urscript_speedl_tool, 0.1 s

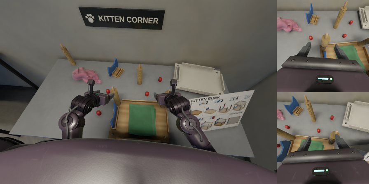R 143 565 336, -9 71 70, 99 0 13, 83. L -195 569 340, 17 71 69, 97 0 -24, 82. Base. Camera 847, 0 85 52, 100 0 0

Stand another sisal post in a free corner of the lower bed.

speedl(in_tool([0.095, -0.104, 0.101, 0.00, 0.00, 0.00]), a=5) # right
rq_move(62) # right
speedl(in_tool([0.000, 0.000, 0.000, 0.00, 0.00, 0.00]), a=5) # left
rq_move(64) # left
set_base([0.000, 0.000, 0.00])
